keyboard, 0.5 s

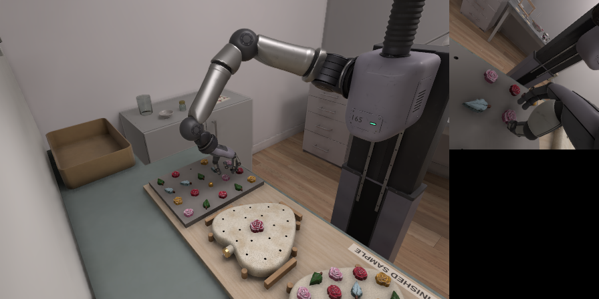R -19 503 718, 0 100 0, 97 0 23, 31, tips 13 18 104, 20 61 105, 5 61 105, -9 34 55. Base. Camera 569, -2 51 86, 100 5 0

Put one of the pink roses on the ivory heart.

> f19 s2 x1 thumb 0 2 0 index 0 -3 -1 middle 0 -2 0
